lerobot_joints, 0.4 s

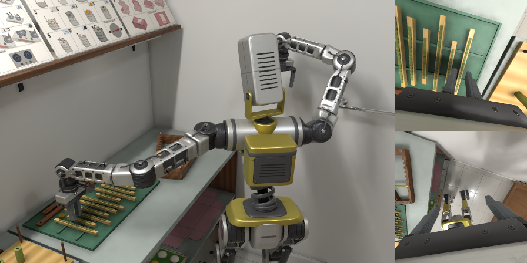R joints 153 29 -121 89 -38 99 -131, 376 -147 433, 0 0 -100, 0 -100 0, 110. L joints 106 132 -96 59 79 -89 -9, -51 737 77, 1 0 -100, -89 46 -1, 21. Torso joints 391. Base. Camera -1227 342 960, 90 -6 -42, -7 -100 -1
{"right_j1.pos": 153.3, "right_j2.pos": 28.9, "right_j3.pos": -120.7, "right_j4.pos": 88.5, "right_j5.pos": -37.9, "right_j6.pos": 99.2, "right_j7.pos": -131.4, "right_grip.pos": 100, "left_j1.pos": 105.8, "left_j2.pos": 131.5, "left_j3.pos": -96.4, "left_j4.pos": 59.3, "left_j5.pos": 78.7, "left_j6.pos": -89.5, "left_j7.pos": -9.3, "left_grip.pos": 19, "t1.pos": 391.1, "forward.pos": 0.0, "left.pos": 0.0, "turn_left.pos": 0.0}

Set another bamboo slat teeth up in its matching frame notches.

{"right_j1.pos": 153.3, "right_j2.pos": 28.8, "right_j3.pos": -120.7, "right_j4.pos": 88.5, "right_j5.pos": -37.9, "right_j6.pos": 99.2, "right_j7.pos": -131.4, "right_grip.pos": 100, "left_j1.pos": 108.0, "left_j2.pos": 131.1, "left_j3.pos": -99.6, "left_j4.pos": 56.7, "left_j5.pos": 78.0, "left_j6.pos": -86.8, "left_j7.pos": -10.8, "left_grip.pos": 19, "t1.pos": 391.1, "forward.pos": 0.0, "left.pos": 0.0, "turn_left.pos": 0.0}
